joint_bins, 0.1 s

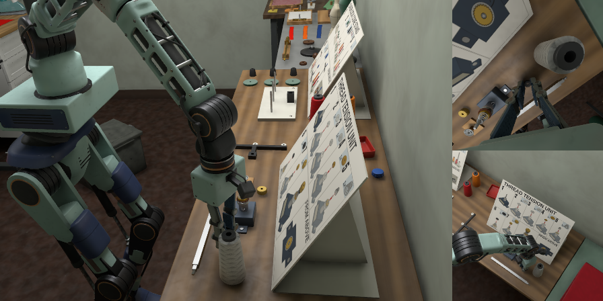R joints 36 57 8 81 -10 43 -1, 524 -302 31, 0 0 -100, -41 -91 0, 17. Torso joints 401. Base. Camera 723 -957 654, -23 83 -52, 97 21 -8

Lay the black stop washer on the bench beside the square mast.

128 129 128 128 128 127 128 19 128 128 128 128
